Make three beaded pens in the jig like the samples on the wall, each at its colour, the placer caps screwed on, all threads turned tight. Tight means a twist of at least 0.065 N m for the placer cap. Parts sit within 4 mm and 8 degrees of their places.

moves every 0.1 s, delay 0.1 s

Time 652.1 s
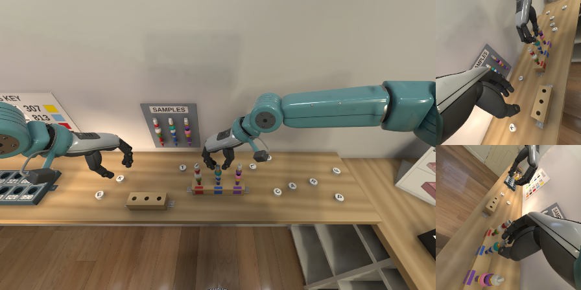C545 R505601331501600500401501511018t515530625i524563625m506563625e592538301 L438590319500600500443500418030t515476625i524431625m506431625e371537249 E500545

R500500501500458500500e479537506
R500501501500450500500
R499501501500445500500
R498500501500444500500
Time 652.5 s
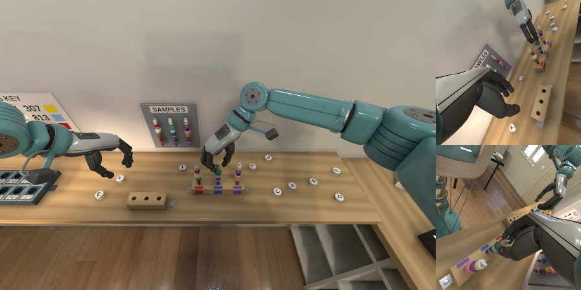C545 R505601331500600500417500444018t515530625i524563625m506563625e578550305 L438590319500600500443500418030t515476625i524431625m506431625e371537249 E500545

R498499500501445500500e436492507
R498499500501448499500
R500499501501465499500
hold
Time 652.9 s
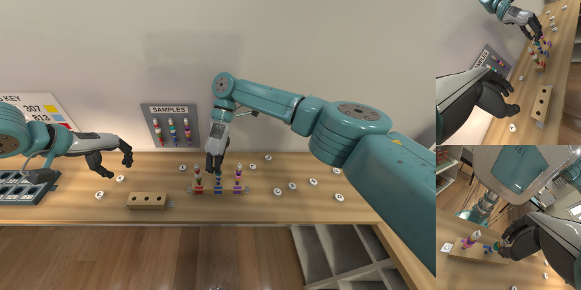C545 R504601331499600499472498404018t515531625i524563625m506563625e555548306 L438590319500600500443500418030t515476625i524431625m506431625e372537250 E500545

hold
R500500501501500499500
hold
hold
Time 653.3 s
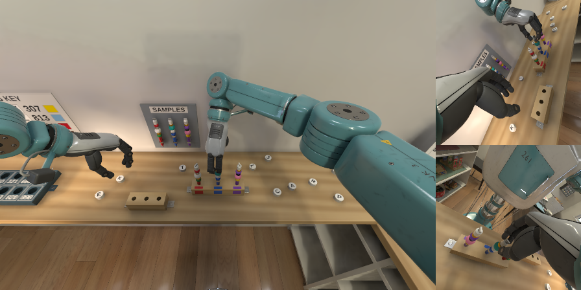C545 R504601331500600499474499403018t515531625i524563625m506563625e554547305 L438590319500600500443500418030t515476625i524431625m506431625e372537249 E500545

R501500500
hold
R500500500t500506500i500496500m500495500
R499500499500502500500
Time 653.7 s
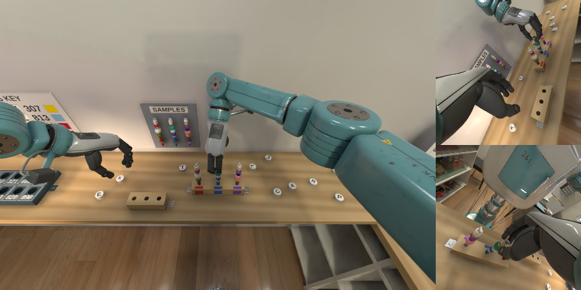C545 R504601331500600500474500403016t515532625i524562625m506562625e554547305 L438590319500600500443500418030t515476625i524431625m506431625e371537249 E500545

R499500499500507500500i500496500m500495500
R500500499500513500500t500502499i499500500m500499500e517499502
R500501500500523500500t500506498i499498500m500498499
R501501500501538500500t501511497i499496499m500496498
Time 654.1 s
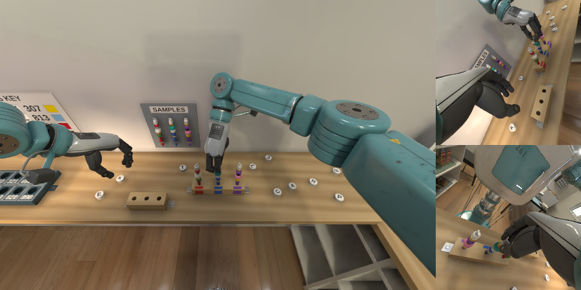C545 R504601331500600500455500411008t515536624i524560625m506559625e561547306 L438590319500600500443500418030t515476625i524431625m506431625e372537249 E500545

R502501500500549500500t501512496i499495498m500495497e559501496
R502500499500553501500i499494498m500494498
R501500499500552501500t501509497m500495498
R501500499500550501500e541487490
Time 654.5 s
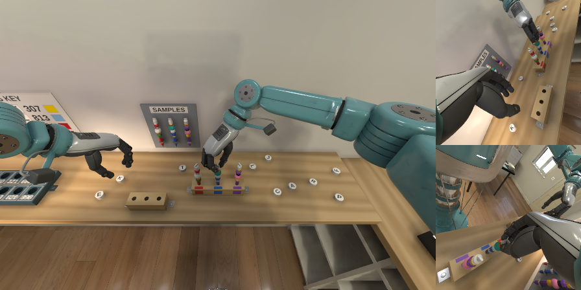C545 R504601331501600501406501465005t515538624i524559625m506558625e585547304 L438590319500600500443500418030t515476625i524431625m506431625e371537249 E500545

R501500500500547501500i499495498
R501500499500542501500t501508498i499496499
R500500499499538501500
R500500499499537500500m500496499e504486498
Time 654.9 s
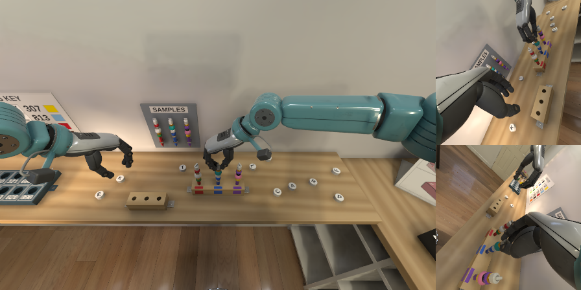C545 R505601330501600500404500527006t515538624i524559625m506558625e594538301 L438590319500600500443500418030t515476625i524431625m506431625e371537249 E500545

R500501499500538500500t501507498m500497499
R499501499500538500500t501506498i499497499
R499500500500542501500t501505498m500498499
R499500500500548501500i500498499
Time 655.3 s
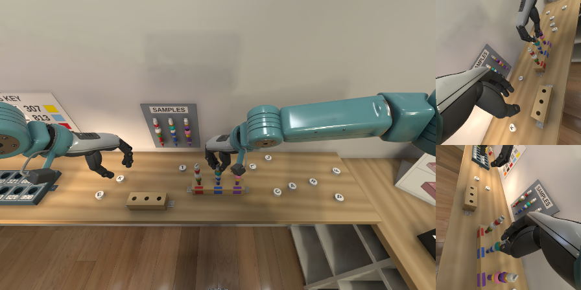C545 R505602330501600500434501575006t515537624i524559625m506558625e592538302 L438590319500600500443500418030t515476625i524431625m506431625e371537250 E500545

R498500500500552500500t501505499e467506511
R498500500500553500500t501506498i499497499m500497499
R498500501501553499500t501508498i499496499
R499500500500554499500e450509507
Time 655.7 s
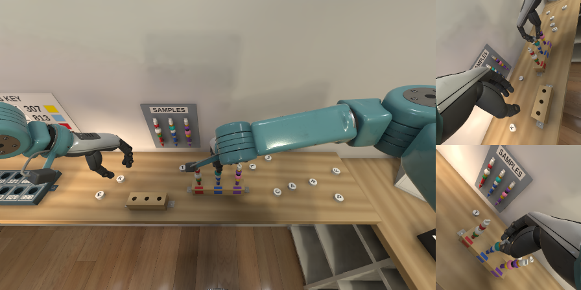C545 R504602330500600500505500600006t515537624i524559625m506558625e576542306 L438590319500600500443500418030t515476625i524431625m506431625e372537250 E500545

R499500500500542499500t501507498
R499500500500521499500
hold
Rt501505498i499497499
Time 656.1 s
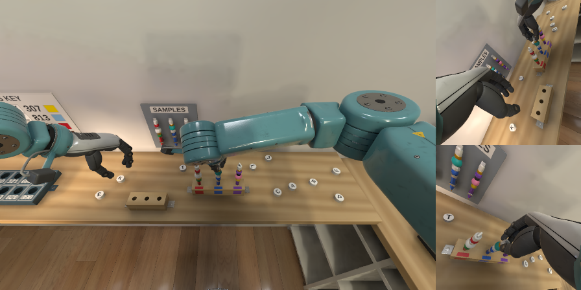C545 R504601330500600500542500591006t515538624i524559625m506558625e566544307 L438590319500600500443500418030t515476625i524431625m506431625e372537250 E500545

hold
hold
R500499500500497500500t501503499i500499499m500499499
R500499499500491500500t500501500i501500500m500501500
R501499500500473500500t500499500i500501500
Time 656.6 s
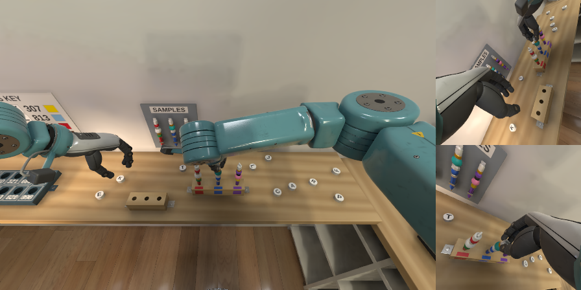C545 R504601330500600500539500592007t515537624i524560625m506558625e567543307 L438590319500600500443500418030t515476625i524431625m506431625e372537249 E500545

R501500500500455500500t500498500i500502500m500502500e541489496
R502500500499447501500t500498500i499502500m500502500
R502500500499446500500t500497500i500503500m500503500
R502500500500446500500t500496500i500503500m500503500e542492488
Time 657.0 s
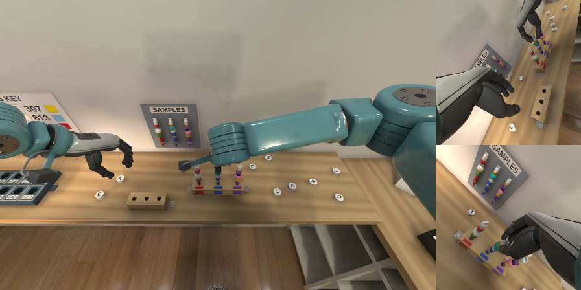C545 R504602330501600500466501594012t515534624i524562625m506561625e585540304 L438590319500600500443500418030t515476625i524431625m506431625e371537250 E500545

R501500500500447500500t500496500i500501500
R501499501499454501500e517485493
R501499502499461501500m500501500
R500499502500465501500
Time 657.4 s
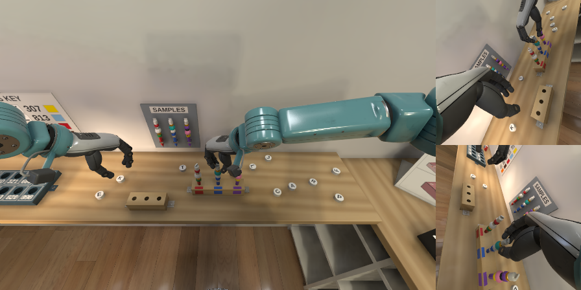C545 R505601330501600500417501556018t515530624i524563625m506563625e594534301 L438590319500600500443500418030t515476625i524431625m506431625e371537249 E500545

R500500502500466501500
R500500502500465500500e497522502
R500500501500464500500
R500500500500460500500
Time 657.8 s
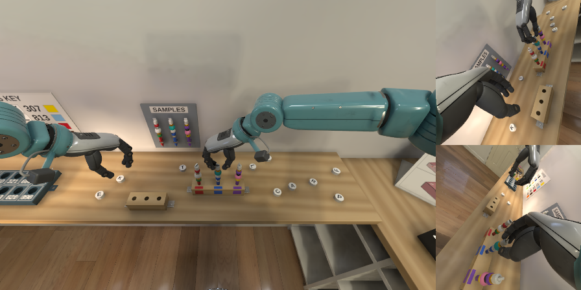C545 R505601331501600500400501509018t515530624i524563625m507564625e592542302 L438590319500600500443500418030t515476625i524431625m506431625e371537249 E500545

R499500500500453500500
R499501501500448500500
R498500501500446500500
R498500501500445500500e438499507
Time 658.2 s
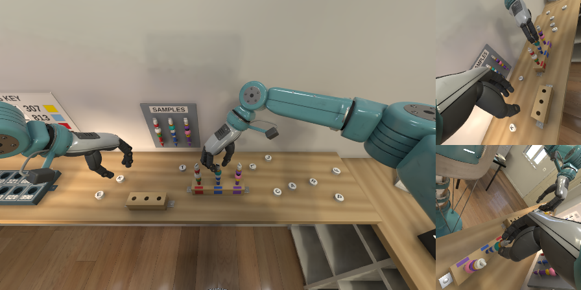C545 R505601331500600500424500435018t515530624i524563625m507564625e575548305 L438590319500600500443500418030t515476625i524431625m506431625e371537249 E500545

R499501500501444499500
R499500500501457499500
R500499500500479499500
R501499501501494499500
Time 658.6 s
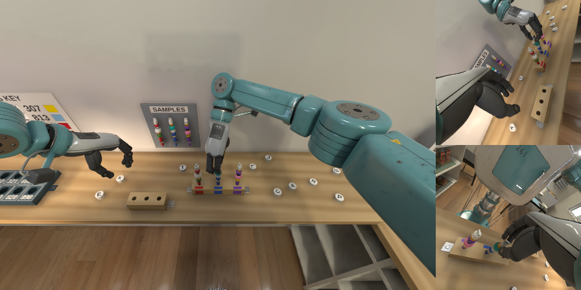C545 R504601331499600499473499404018t515530624i524563625m507564625e555547306 L438590319500600500443500418030t515476625i524431625m506431625e372537249 E500545

R501500501
hold
hold
R499500500500502500500t500502500i500498500m500497500
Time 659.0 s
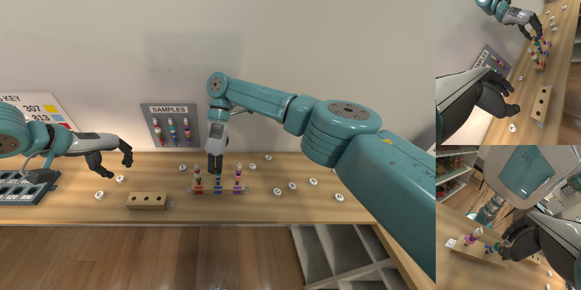C545 R504601331500600500475500403018t515530624i524563625m507564625e554547306 L438590319500600500443500418030t515476625i524431625m506431625e372537249 E500545

R499501500500505500500t500504500i500496500m500495500
R499501500500511500500t500504500i500496500m500495500
R500501500500518500500t500504500i500496500m500496500
R501501500500532500500t500501500i500499500m500499500e540500501
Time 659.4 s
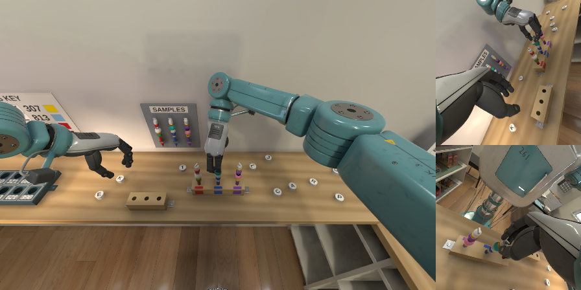C545 R504601331500600500463500407010t515534624i524560625m507559625e559548306 L438590319500600500443500418030t515476625i524431625m506431625e372537249 E500545

R502501499500545500500t501508498i499496499m500496499
R502500499500552500500t502514495i499494498m499494497
R502500499500553501500t502514495i499493498m499494497e555496491
R501500499500551501500m500494497
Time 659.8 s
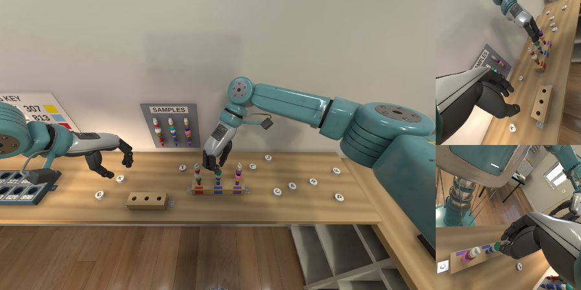C545 R504602331501600500409501458004t515538623i524558625m506556624e582548304 L438590319500600500443500418030t515476625i524431625m506431625e371537249 E500545

R501499499500549501500t501510497m500495498
R500499499500545501500t501509497e523477493
R500499499500540501500
R500500498500537501500t502508498i498495498m500496499e507484497
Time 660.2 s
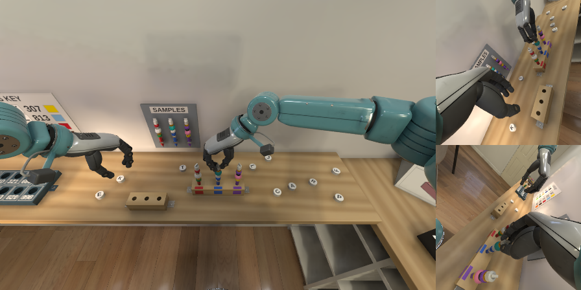C545 R505602331501600501401501516004t514537623i524558625m506556624e593539301 L438590319500600500443500418030t515476625i524431625m506431625e371537250 E500545

R500500498499537500500t502507498m500497499
R500500499499538500500
R499500500500539500500t502507498i499496499m500498499
R499500500501545500500t502506498
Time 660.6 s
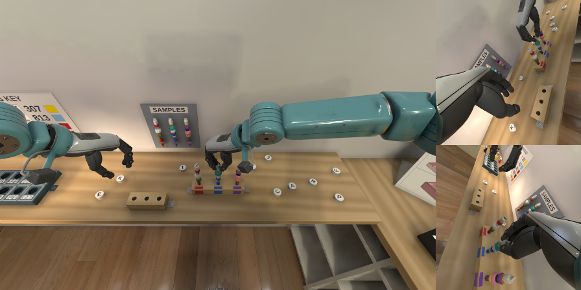C545 R505602330501600499424501565005t515537624i523558625m506556625e592538301 L438590319500600500443500418030t515476625i524431625m506431625e372537250 E500545

R499499500501551500500
R498500500501553501500e461507511
R498500501500553500500t501505499
R499500501500554500500m500498499
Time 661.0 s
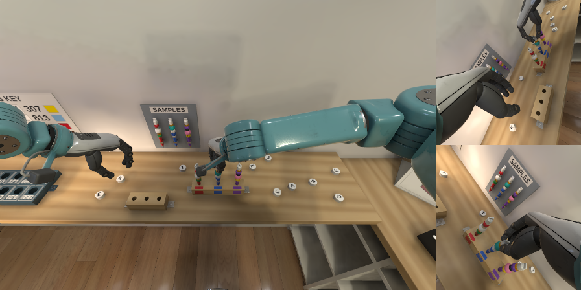C545 R504602330500600500487500599005t515537624i524558625m506556625e578541306 L438590319500600500443500418030t515476625i524431625m506431625e372537250 E500545

R499500500500549499500e455509505
R499500499500529499500
R499499499500510499500m500499499
Rt501505499i500497499
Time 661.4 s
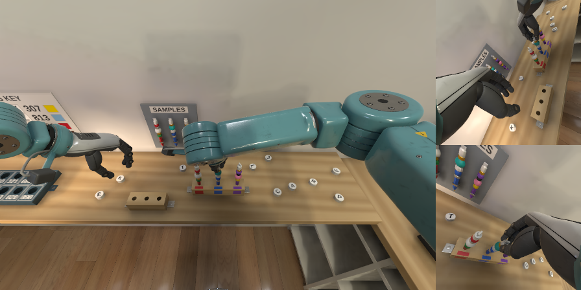C545 R504601330500600500541500591006t515536624i524558625m506556625e566544306 L438590319500600500443500418030t515476625i524431625m506431625e372537249 E500545

Rt501504499
R500500500500500500500
Rt501503499i499498499m500499500
R500500500500497500500t500501500i500499500
